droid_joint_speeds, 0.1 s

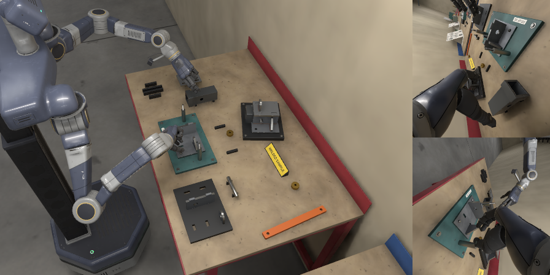R joints 96 40 -78 116 78 -78 -88, 422 -264 124, 58 -4 -81, 11 99 2, 24, tips 15 27 124, 24 66 126, 7 66 126, -10 41 66, -21 39 60. L joints 34 80 -91 76 100 -41 -75, 615 47 134, 56 -6 -83, 11 99 0, 96, tips 16 12 123, 24 -106 124, 6 -107 125, -10 -40 66, -21 -39 60. Torso joints 581. Base. Camera 141 -1102 1197, 28 59 -76, 90 -43 0

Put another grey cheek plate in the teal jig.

[0.22, 0.17, 0.29, -0.44, 0.44, -0.27, -0.58, 0.75, 0.000, 0.000, 0.000, 0.000, 0.000, 0.000, 0.000, 0.000, 0.000, 0.000, 0.000, 0.000, 0.000, 0.000, 0.000, 0.00, 0.00, 0.00, 0.00, 0.00, 0.00, 0.00, 0.00, 0.000, 0.000, 0.000, 0.000, 0.000, 0.000, 0.000, 0.000, 0.000, 0.000, 0.000, 0.000, 0.000, 0.000, 0.000, 0.000, 0.000, 0.000, 0.00]
